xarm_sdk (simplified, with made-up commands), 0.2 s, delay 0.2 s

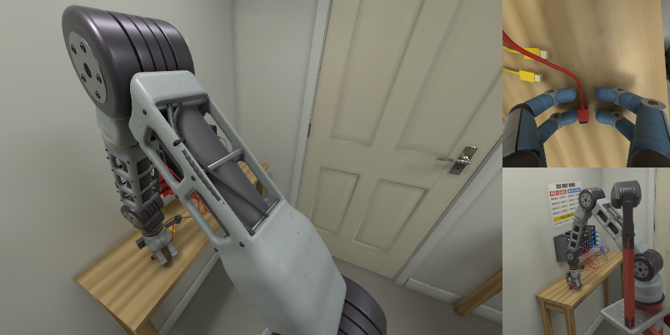R 781 116 826, 17 -2 -99, -98 -13 -16, 25, tips 18 -21 130, 18 20 130, -18 20 131, -18 -21 131. Base. Camera 276 132 1414, 65 -56 -51, -65 -76 0
arm.set_servo_cartesian([780.9, 116.1, 826.2, -170.6, -2.3, -82.8])
arm.set_gripper_position(168)
arm.move_thumb(18.4, -20.6, 130.5)
arm.move_index(18.4, 20.4, 130.4)
arm.move_middle(-18.4, 20.3, 130.8)
arm.move_ring(-18.4, -20.8, 131.1)
base.move(0.0, 0.0, 0.0)

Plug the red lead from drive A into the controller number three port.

arm.set_servo_cartesian([779.2, 114.7, 824.2, -166.8, -0.4, -81.3])
arm.set_gripper_position(171)
arm.move_thumb(18.4, -20.6, 131.3)
arm.move_index(18.4, 21.1, 130.8)
arm.move_middle(-18.4, 19.8, 130.7)
arm.move_ring(-18.4, -21.2, 131.2)
